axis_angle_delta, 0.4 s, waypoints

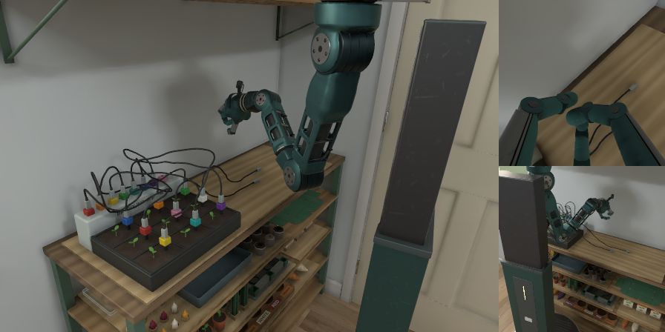R 512 -281 1099, 55 -46 -70, -83 -21 -51, 17, tips 0 -15 152, -11 -6 132, -19 11 152. Base. Camera -101 779 1476, 41 -82 -41, -89 -46 3

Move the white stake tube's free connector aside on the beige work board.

position: -3.0 -9.6 -11.1; rotation: -0.31 0.91 -0.28 26.9; gripper: 1.6; thumb: 0.0 0.0 0.0; index: 0.0 0.0 -0.1; middle: 0.0 0.0 0.0
base: 0.0 0.0 0.0
